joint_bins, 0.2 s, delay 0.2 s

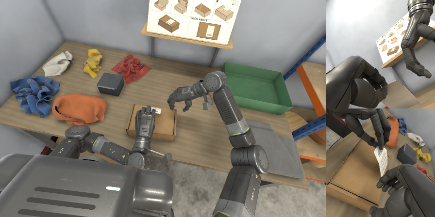R joints 81 29 -50 81 95 -91 -42, 538 -99 153, 0 0 -100, 0 100 0, 39, tips 15 20 124, 21 74 125, 4 74 125, -12 74 122, -27 76 109. L joints 63 17 -85 127 -47 -107 71, 476 15 177, 89 9 -45, -45 -5 -89, 0, tips 15 -40 123, 22 -50 125, 3 -53 125, -12 -48 120, -28 -49 109. Torso joints 198. Base. Camera 133 -66 734, 55 6 -83, 19 -98 6

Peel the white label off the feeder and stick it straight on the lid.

128 128 128 128 128 128 128 104 128 128 128 128 128 128 128 128 128 128 128 128 128 128 128 114 120 136 118 113 127 129 0 128 128 128 128 128 128 128 128 128 128 128 128 128 128 128 128 128 128 128
